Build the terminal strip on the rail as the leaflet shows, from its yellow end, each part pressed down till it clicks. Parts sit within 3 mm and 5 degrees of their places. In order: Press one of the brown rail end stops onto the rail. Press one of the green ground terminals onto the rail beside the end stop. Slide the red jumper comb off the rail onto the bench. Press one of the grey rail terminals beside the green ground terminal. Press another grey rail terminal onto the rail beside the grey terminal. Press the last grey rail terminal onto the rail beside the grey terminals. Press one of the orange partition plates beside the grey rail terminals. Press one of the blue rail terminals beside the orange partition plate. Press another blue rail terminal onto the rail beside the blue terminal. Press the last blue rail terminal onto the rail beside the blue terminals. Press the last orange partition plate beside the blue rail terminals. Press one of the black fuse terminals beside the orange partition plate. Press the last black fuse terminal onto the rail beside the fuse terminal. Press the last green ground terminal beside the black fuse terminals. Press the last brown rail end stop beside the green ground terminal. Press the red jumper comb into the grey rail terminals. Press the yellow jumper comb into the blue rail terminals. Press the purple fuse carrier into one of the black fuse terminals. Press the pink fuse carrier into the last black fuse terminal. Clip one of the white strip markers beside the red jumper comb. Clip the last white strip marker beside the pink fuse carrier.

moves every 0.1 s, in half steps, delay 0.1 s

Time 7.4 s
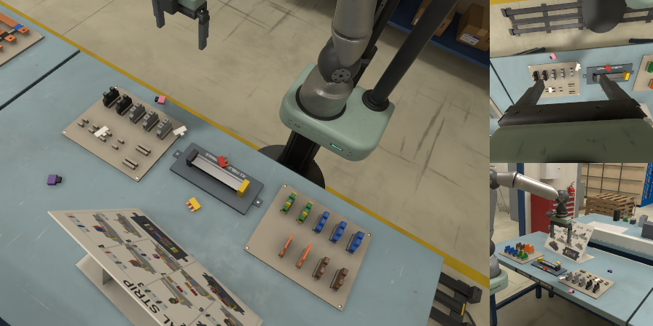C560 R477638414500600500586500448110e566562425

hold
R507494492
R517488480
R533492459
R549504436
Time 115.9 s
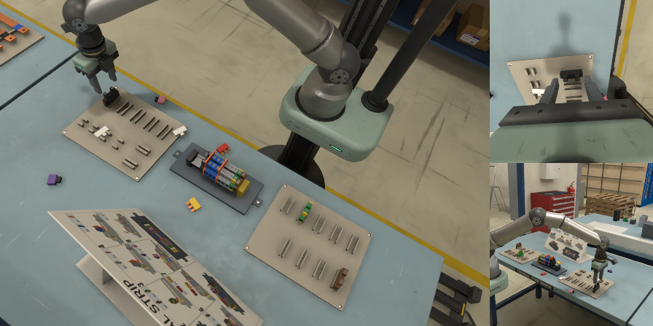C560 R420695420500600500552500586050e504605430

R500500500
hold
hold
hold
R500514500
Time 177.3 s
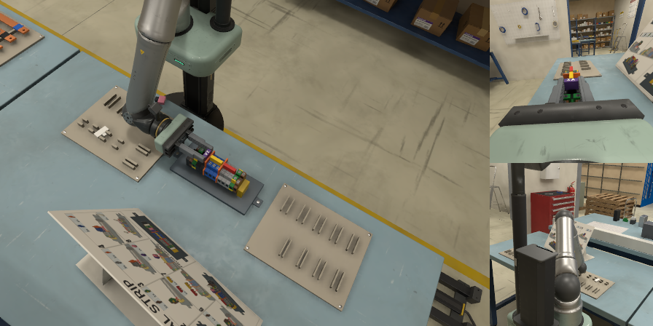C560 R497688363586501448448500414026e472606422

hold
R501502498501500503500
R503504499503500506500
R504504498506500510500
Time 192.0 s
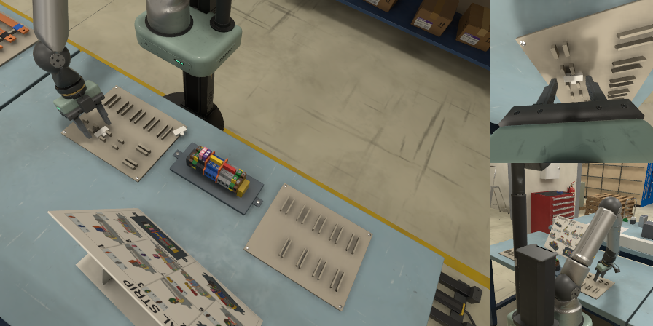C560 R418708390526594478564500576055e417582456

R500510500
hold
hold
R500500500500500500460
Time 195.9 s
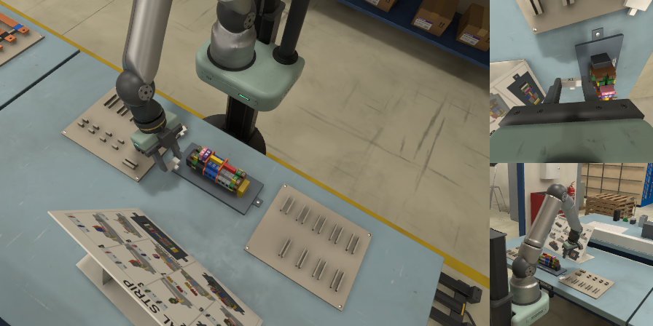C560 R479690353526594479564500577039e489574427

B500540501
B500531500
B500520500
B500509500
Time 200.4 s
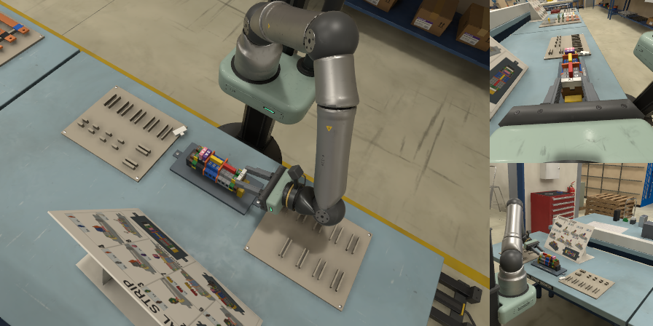C560 R519690350419532549552501585039e553604380

R501508498
R500500500
R500498500
hold
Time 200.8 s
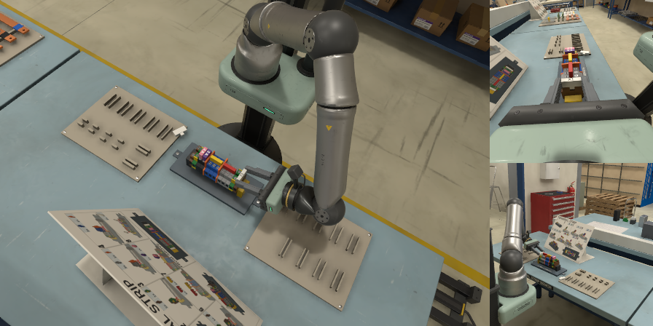C560 R519690350419534549552500586039e553603381

R501496498
hold
R500500500
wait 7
R500500500500500500510
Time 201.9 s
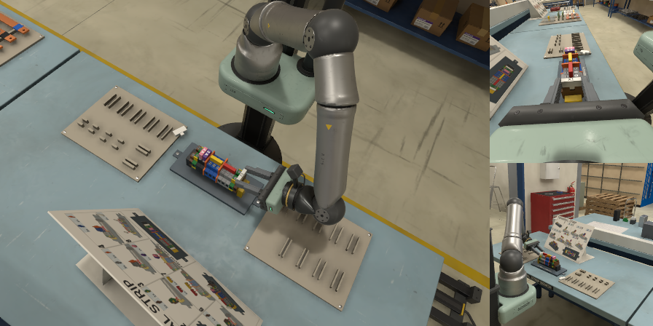C560 R519690350420534548552500586038e553603381

R500500500500500500509
hold
R500488500
R499468502501500498500
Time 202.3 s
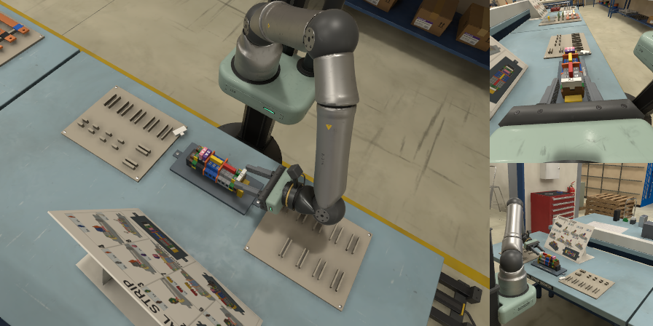C560 R519689350420534548552500586047e552602381

R487458513
R469462528498500499500
R452474546491504488500
R440488562482512471500
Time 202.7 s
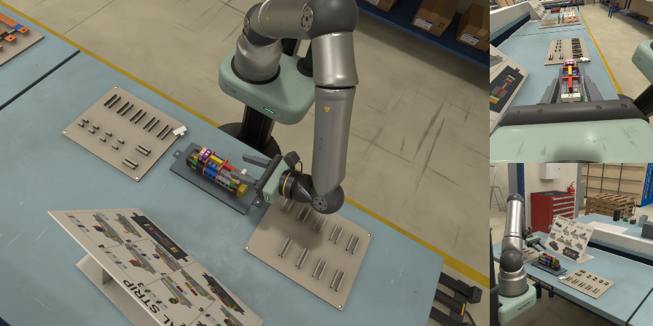C560 R513681356422539548552500585047e548592388

R433496570473516459500
R436502569467518453500
R437506567464520451500
R437510567461520452500
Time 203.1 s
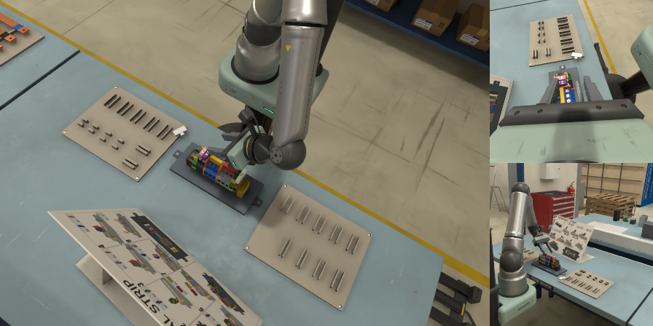C560 R499682372447573543564500577047e532574409

R438514566460520453500
R437516563459520455500
R438522558458520457500
R440530558454520459500
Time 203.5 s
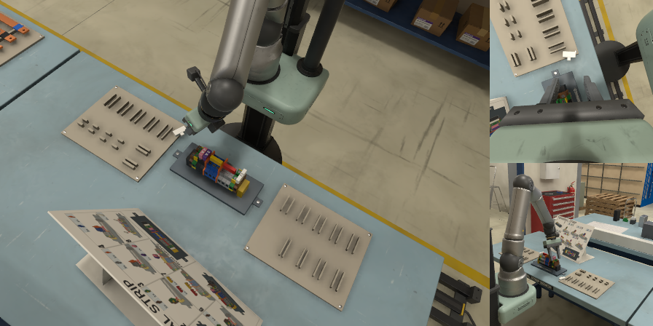C560 R485686386481596522575499567047e522565431

R444544551461516468500
R452560541473512479500
R470570527484506488500
R487566513
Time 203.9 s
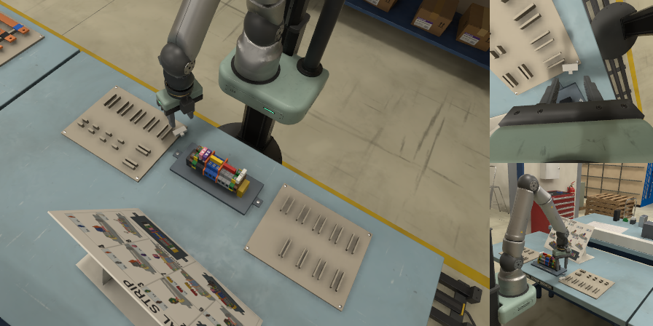C560 R475698395500600500581500559047e512566432

R498544503
R500518500
hold
R500500500
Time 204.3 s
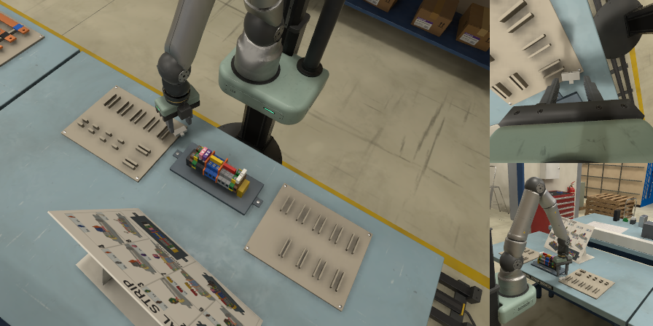C560 R475704396500600500581500559047e508568429

hold
hold
R499512497
R499526497
R500530500
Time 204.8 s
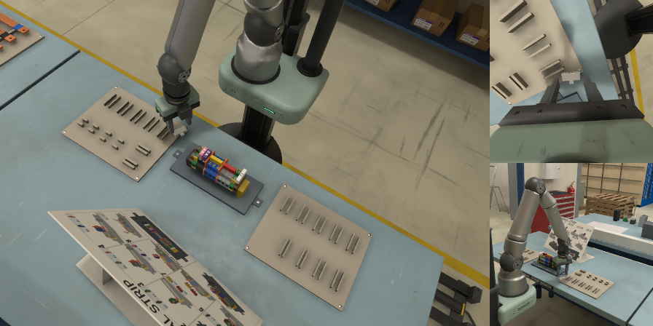C560 R475706395500600500581500559047e507569426

R500524500
R501516498
R500508500
R502504504
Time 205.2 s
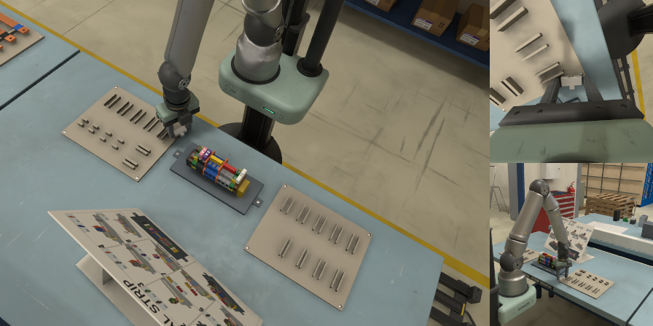C560 R475711395500600500581500559047e504571423

R501502505
R501500505
R499500506
hold
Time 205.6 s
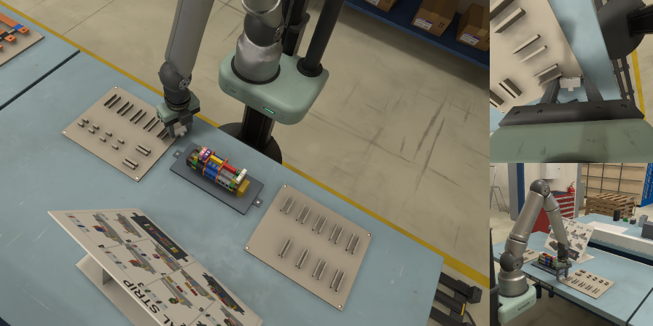C560 R475711396500600500581500559047e504571424

hold
R500500500500502500460
R500500500500502500460
R500500500500500500460
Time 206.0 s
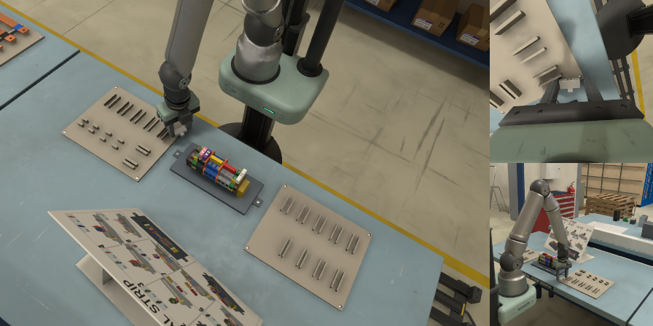C560 R475711397500600500581500559039e504571424

R500500500500500500490
R500500500500500500490
R500500500500500500490
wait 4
R500478500
R501460498499500502500
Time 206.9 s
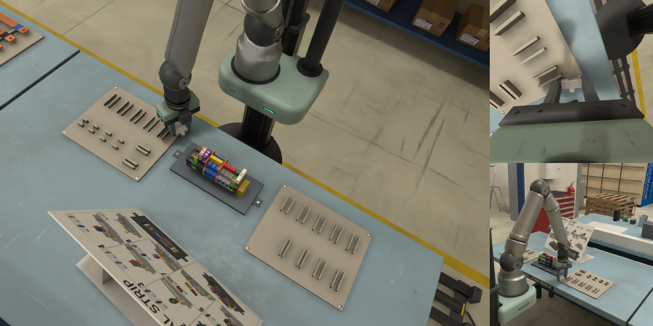C560 R475709397500600500581500559038e505570425

R503456490495506501500
R506466482494516499500
R506474482495534492500
R507482483497550485500
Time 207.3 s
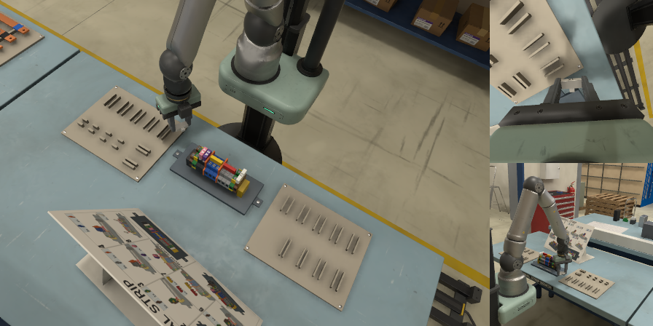C560 R476701394501600496588501547038e510567431

R509484485501560479500
R509484485502564478500
R510484483503564476500
R510486483505564473500
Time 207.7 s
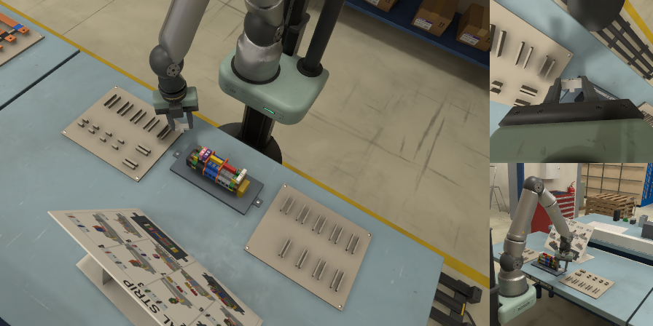C560 R478698390515599493599485501038e509567431

R510484483506562471500e492506486
R512484484508562470500
R513484482509560468500
R511484481510558467500
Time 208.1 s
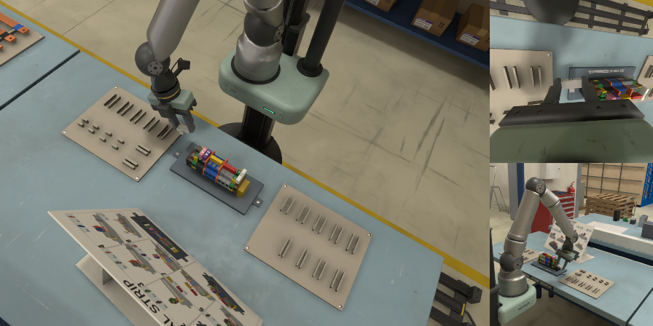C560 R480694386533594487582465455038e507569428

R511484481512558463500
R511484481512556460500
R511482481514552457500
R511482481515550455500
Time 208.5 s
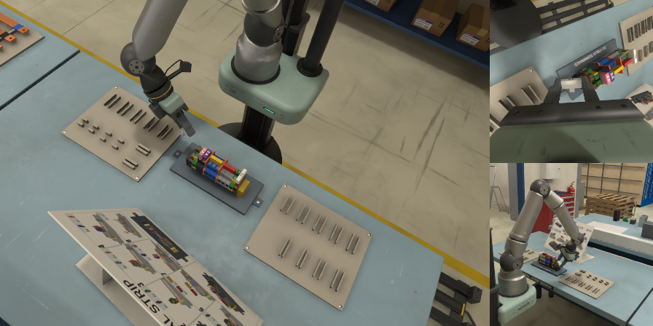C560 R483690382552582477543452423038e501571425

R512484479516548454500
R511482481516546449500
R511482481515540446500
R509482480516536445500
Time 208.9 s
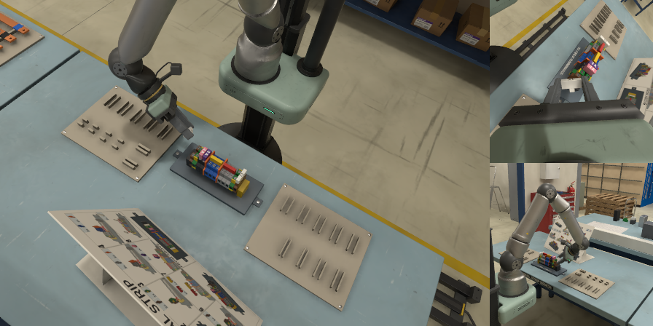C560 R485686378570563465495456411038e493577420

R510482478517532440500
R509482480515530439500
R508484482513524438500
R508484482512520437500
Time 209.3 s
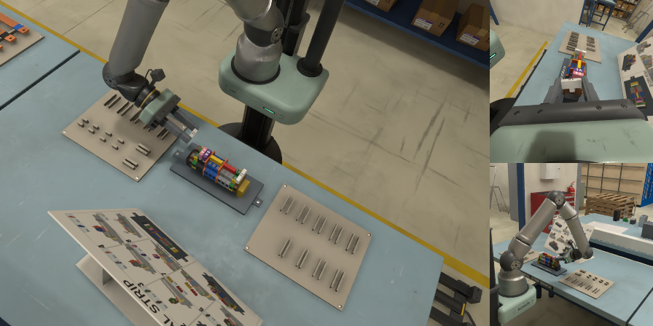C560 R487682373583531454459478412038e482586416

R508488479510514443500
R507496481506508455500
R506516482502504469500
R504530486500502481500
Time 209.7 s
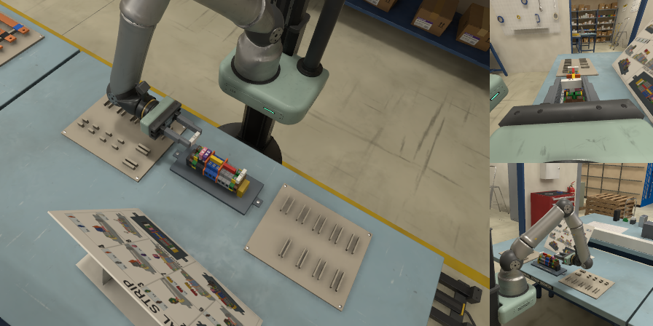C560 R489682369586504449449498414038e472597411

R504522493499500490500
hold
hold
hold
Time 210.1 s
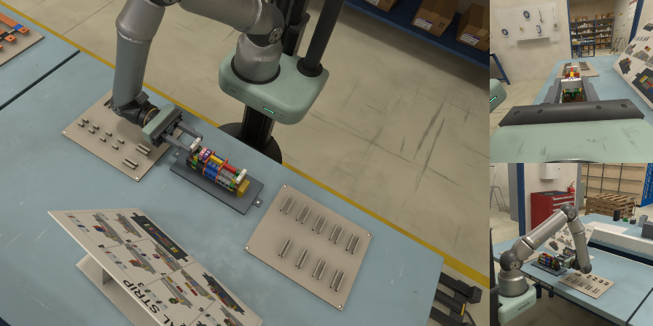C560 R489685368586500448448500414038e469601410

hold
R500506500501500503500
R500512500
R500514500501500503500
R500516500
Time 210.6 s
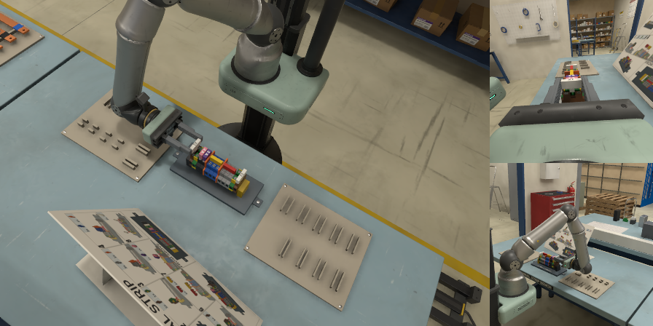C560 R489687368586501448448500414038e469602409

R500516500
R500512500
R503506499
R504504498
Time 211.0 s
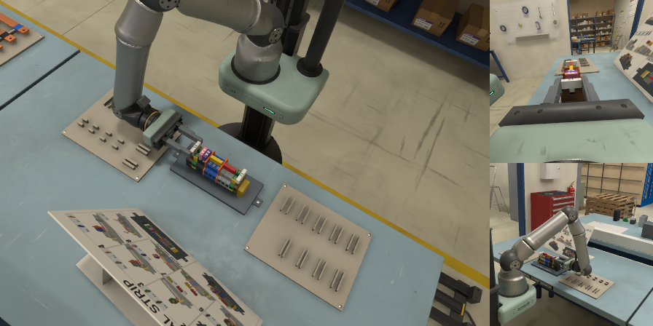C560 R489689368586502448448500414038e468603408

R504508498
R499512502
R499516502
R499520502
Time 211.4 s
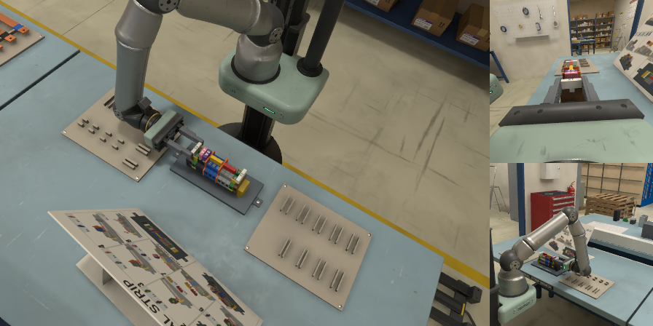C560 R490690368586499448448499414038e467605408

R500520500
R500518500
R500510500
R500500500
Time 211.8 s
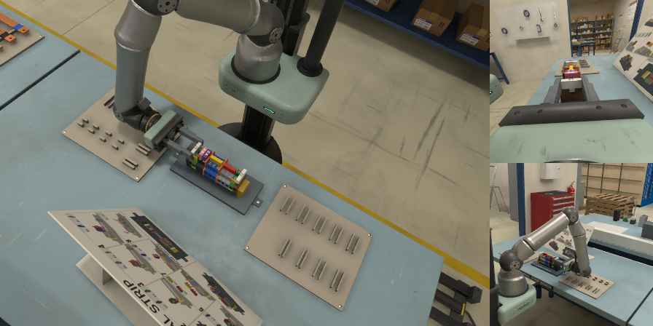C560 R490690368586499448448500414038e467605408

R500498500
hold
hold
R500500500500500500500
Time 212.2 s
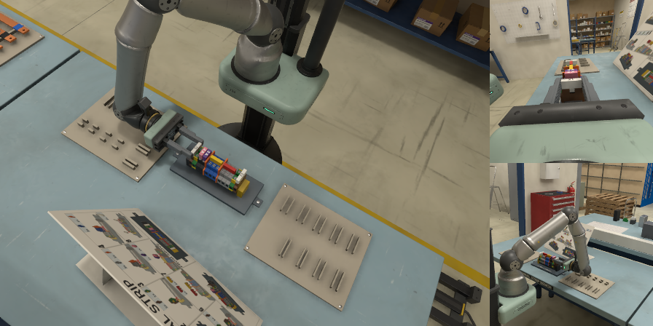C560 R490690368586501448448500414038e468604408

hold
hold
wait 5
R500500500500500500512
hold
